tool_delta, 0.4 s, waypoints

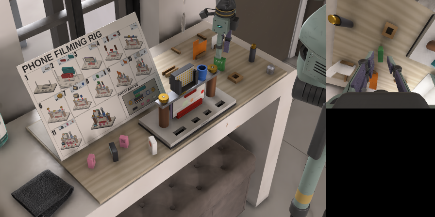R 200 943 1326, 0 100 0, -43 0 -90, 34. Base. Camera 1039, 0 68 74, 100 0 0

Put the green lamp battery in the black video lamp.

R498501520500500501500 B500500500
